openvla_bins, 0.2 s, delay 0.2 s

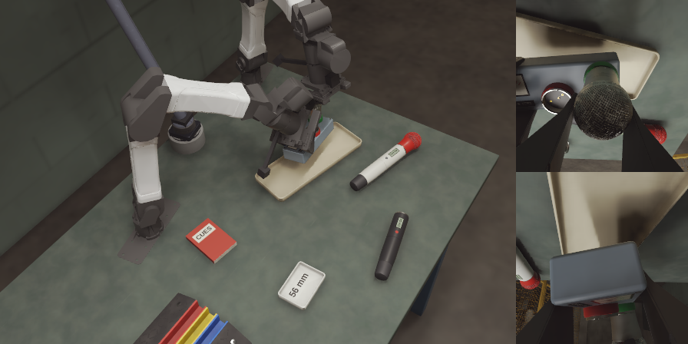R 108 -61 1390, 48 14 86, -83 -25 51, 62. L 146 -177 1407, 22 74 63, 74 -55 39, 47. Camera 1960, -7 -65 -76

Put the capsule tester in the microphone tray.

128 128 128 128 128 128 176 128 126 128 112 72 79 217
